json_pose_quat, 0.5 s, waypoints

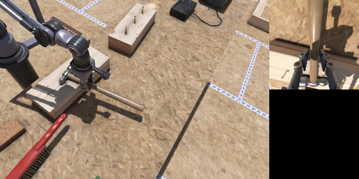R 443 127 84, -6 5 -100, 33 -94 -7, 31. Camera 808 -91 707, -28 46 -85, 75 65 11
{"arm": {"position": [0.443, 0.127, 0.084], "rotation": [0.030, -0.985, -0.166, 0.025], "gripper": 0.031}}

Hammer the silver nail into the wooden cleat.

{"arm": {"position": [0.443, 0.128, 0.078], "rotation": [0.026, -0.985, -0.166, 0.028]}}
